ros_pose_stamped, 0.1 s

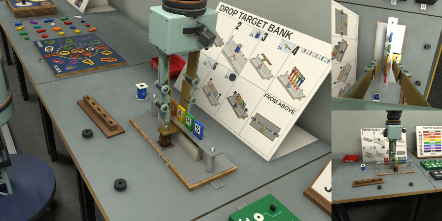R 454 -678 92, 0 0 -100, -100 -1 0, 44. Base. Camera 81 -1218 506, 45 71 -54, 86 -51 6
pose: {position: {x: 0.4545, y: -0.6782, z: 0.0918}, orientation: {x: 0.711, y: -0.704, z: -0.001, w: 0.001}}
gripper: {position: 0.0437}
base: {forward: 0.0000, left: 0.0000, turn_left: 0.000}

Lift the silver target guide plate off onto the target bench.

gripper: {position: 0.0037}
base: {forward: 0.0001, left: -0.0002, turn_left: 0.000}
